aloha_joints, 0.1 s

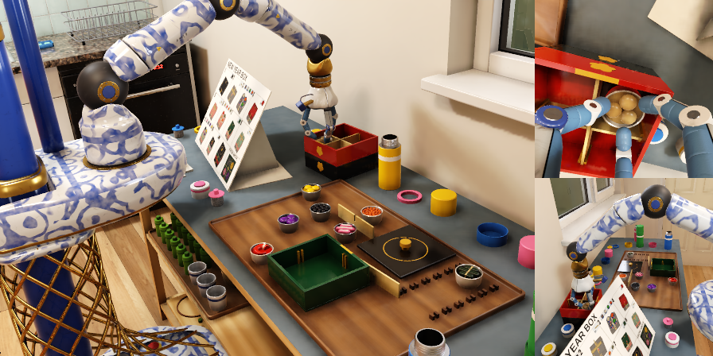R joints 0 58 3 70 -4 52 -75, 644 13 102, 0 0 -100, 19 98 0, 36, tips 0 -25 146, 23 13 146, -22 13 147. Torso joints 556. Base. Camera -196 -1299 725, 40 81 -43, 87 -48 -8
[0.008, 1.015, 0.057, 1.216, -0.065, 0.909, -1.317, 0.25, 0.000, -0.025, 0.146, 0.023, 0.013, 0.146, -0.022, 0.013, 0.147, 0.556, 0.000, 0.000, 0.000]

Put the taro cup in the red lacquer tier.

[0.008, 1.014, 0.057, 1.216, -0.065, 0.909, -1.317, 0.14, 0.000, -0.027, 0.146, 0.022, 0.013, 0.145, -0.022, 0.013, 0.146, 0.556, 0.000, 0.000, 0.000]
